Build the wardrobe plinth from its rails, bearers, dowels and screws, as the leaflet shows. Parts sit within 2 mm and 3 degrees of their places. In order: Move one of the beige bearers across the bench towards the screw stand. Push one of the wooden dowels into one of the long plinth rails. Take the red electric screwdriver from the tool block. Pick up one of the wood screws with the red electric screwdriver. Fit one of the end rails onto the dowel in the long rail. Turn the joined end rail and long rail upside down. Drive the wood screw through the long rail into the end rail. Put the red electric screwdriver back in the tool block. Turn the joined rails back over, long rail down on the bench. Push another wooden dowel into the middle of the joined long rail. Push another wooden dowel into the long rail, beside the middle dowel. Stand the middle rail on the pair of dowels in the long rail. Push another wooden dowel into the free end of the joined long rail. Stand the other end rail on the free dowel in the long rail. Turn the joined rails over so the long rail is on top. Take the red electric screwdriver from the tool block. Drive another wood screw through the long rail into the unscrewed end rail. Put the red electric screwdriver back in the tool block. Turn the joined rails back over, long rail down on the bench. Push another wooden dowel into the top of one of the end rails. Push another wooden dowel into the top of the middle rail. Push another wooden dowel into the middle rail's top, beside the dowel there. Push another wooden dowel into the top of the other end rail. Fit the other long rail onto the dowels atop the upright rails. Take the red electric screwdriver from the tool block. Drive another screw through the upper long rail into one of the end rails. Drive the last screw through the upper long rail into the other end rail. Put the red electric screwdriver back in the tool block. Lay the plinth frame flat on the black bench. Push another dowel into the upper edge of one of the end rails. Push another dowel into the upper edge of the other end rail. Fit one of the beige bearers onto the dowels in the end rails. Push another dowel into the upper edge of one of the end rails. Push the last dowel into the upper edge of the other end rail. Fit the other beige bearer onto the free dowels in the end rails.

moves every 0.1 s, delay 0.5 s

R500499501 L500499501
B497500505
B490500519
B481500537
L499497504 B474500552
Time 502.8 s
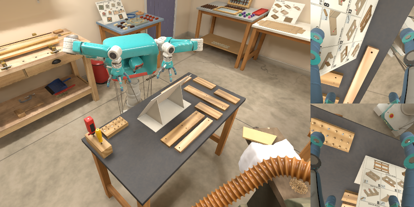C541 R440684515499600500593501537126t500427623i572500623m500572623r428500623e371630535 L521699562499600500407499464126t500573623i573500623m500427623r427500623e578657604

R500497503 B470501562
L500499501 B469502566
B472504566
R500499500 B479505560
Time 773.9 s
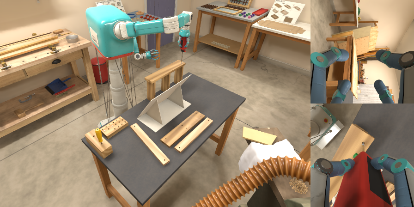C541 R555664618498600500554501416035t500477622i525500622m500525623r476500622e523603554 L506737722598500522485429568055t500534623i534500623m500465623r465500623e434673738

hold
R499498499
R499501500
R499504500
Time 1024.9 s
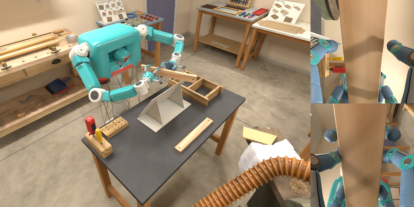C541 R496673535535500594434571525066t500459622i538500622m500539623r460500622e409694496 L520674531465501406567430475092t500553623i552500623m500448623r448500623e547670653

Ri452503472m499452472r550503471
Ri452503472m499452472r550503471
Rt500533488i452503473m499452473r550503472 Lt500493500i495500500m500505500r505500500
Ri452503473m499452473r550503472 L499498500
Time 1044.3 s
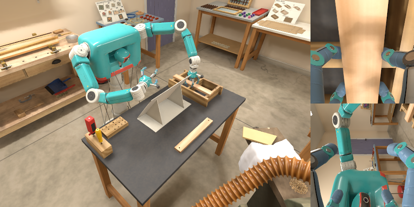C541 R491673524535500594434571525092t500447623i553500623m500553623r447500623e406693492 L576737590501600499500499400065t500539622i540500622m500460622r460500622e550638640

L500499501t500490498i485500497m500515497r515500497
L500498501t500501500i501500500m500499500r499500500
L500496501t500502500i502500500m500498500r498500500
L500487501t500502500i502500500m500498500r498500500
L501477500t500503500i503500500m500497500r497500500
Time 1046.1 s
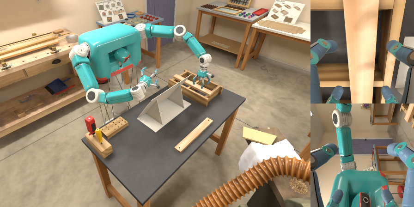C541 R491673524535500594434571525092t500447623i553500623m500553623r447500623e406693492 L591726574500600499500499400091t500552623i552500623m500448623r448500623e547643624

B498500475
L498498500 B496499465
R499499500 L499499499 B495498456
L499499500 B494497447
R499499500 L499499499 B493495441
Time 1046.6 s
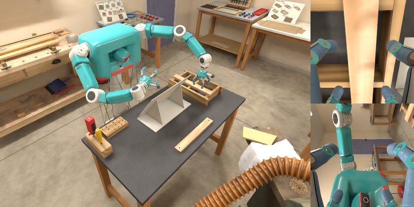C541 R491673523536500593434571525092t500447623i553500623m500553623r447500623e404693493 L591726573500600499499499400091t500552623i552500623m500447623r448500623e548643623

R499499500 B493493432
B492491423
R499499499 L499499499 B491489418
B492487412
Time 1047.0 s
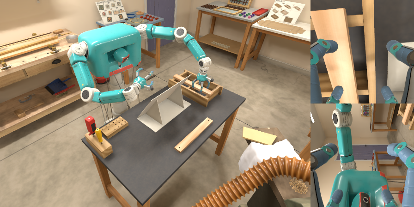C541 R481673518546500589437571532092t500447623i553500623m500553623r447500623e390693498 L586726556500600499488499401091t500552623i552500623m500447623r448500623e549643609

L499498500500501500500 B493484407
L499499498 B493482405
R499499501 B493480404
B494477406
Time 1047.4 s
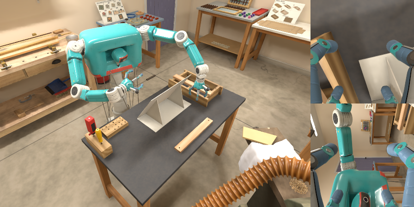C541 R464673511561500579444571543092t500447623i553500623m500553623r447500623e371693508 L575726530500600499471499404091t500552623i552500623m500447623r448500623e547643588

B496474409
B496472415
L499499500 B496469429
R502497502500500500500 B497466437
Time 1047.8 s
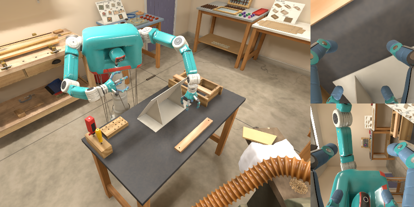C541 R442673507577500564455571554092t500447623i553500623m500553623r447500623e350693525 L554726500500600499449499414091t500552623i552500623m500447623r448500623e539644563

R501498501 B497464446
L499500500 B497462460
L503499502 B498461467
B499459476
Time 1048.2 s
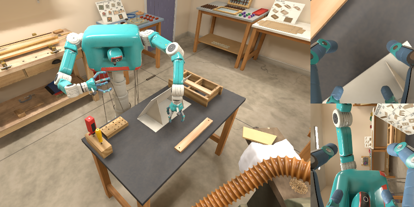C541 R419673506589500545469571563092t500447623i553500623m500553623r447500623e334693544 L526726474500600499431499427091t500552623i552500623m500447623r448500623e527644539

R499499500 L499498501500499500500 B499457495
hold
L503498503
R500498503 L500497502
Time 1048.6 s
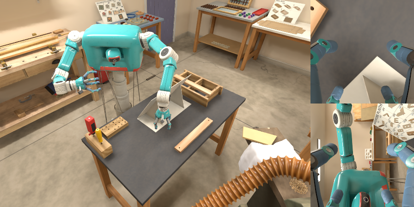C541 R406673507594500533477571567092t500447623i553500623m500553623r447500623e328693554 L509726462500600499423499437091t500552623i552500623m500447623r448500623e520643529

hold
hold
hold
hold
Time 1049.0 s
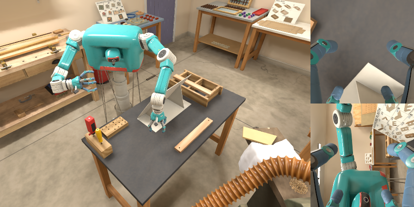C541 R402673507596500529480571568092t500447623i553500623m500553623r447500623e326693557 L503726458500600499421499439091t500552623i552500623m500447623r448500623e517643524

hold
hold
L487501505501504500500t500496500i496500500m500503500r504500500 B500500500
L471504509501508499500t500488500i488500500m500511500r512500500
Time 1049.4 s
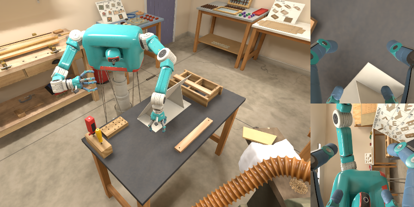C541 R402673508596500529480571568092t500447623i553500623m500553623r447500623e326693557 L503726458499600499421499439091t500552623i552500623m500447623r448500623e517643524

L455506513502512499500t500488500i487500500m500512500r513500500
R499498502 L446507517502514499500i487500500m500512500r513500500
L441506521501516499500t500492500i488500500m500512500r512500500
L440506524501517499500t500489500i489500500m500512500r512500500
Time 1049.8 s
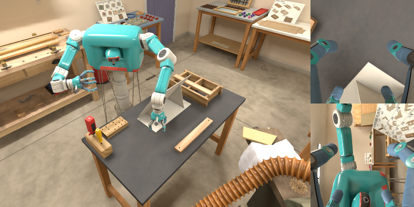C541 R402673508596500529480571568092t500447623i553500623m500553623r447500623e326693557 L503726459499600499420499440091t500552623i552500623m500448623r448500623e517643524

L440504526501518500500t500488500i489500500m500512500r512500500
R500499501 L442502529500518501500t500487500i489500500m500512500r511500500e474493495
L445499530499517501500t500487500i489500500m500512500r511500500e474490497
L450498530498516501500t500493500i494500500m500507500r505500500
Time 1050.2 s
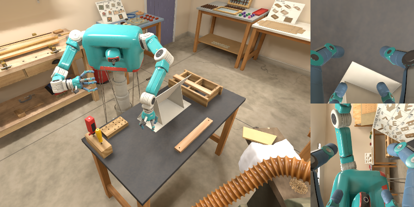C541 R402673508596500529480571568092t500447623i553500623m500553623r447500623e326693557 L483730465501600502410502456066t500540623i538500623m500460623r462500623e509642521

R501499501 L461497525498513501500t500490496i486500495m500515494r515500494
L472497518499509502500t500497500i498500500m500503500r503500500
L486498510t500493497i491500496m500509496r509500496
L495498504t500483491i478500487m500522487r521500487
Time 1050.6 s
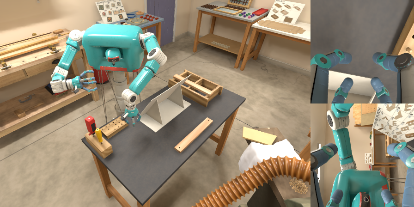C541 R402673508596500529480571568092t500447623i553500623m500553623r447500623e326693557 L457732477502600502402502481037t500525623i525500623m500474623r475500623e497639520

L500498501500500500500t500499500i499500500m500501500r501500500
Lt500494497i492500496m500509495r509500496
Lt500509504i509500506m500491505r490500506
hold
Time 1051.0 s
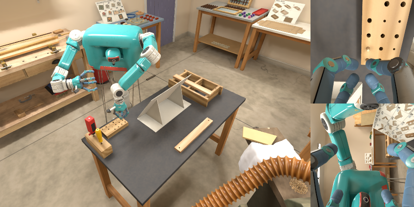C541 R402673508596500529480571568092t500447623i553500623m500553623r447500623e326693557 L442731487500600500400500499018t500516622i516500621m500485621r485500621e491637519

L500504500
L499514500m500496502
L499524501500501500500
L500532502i501500500
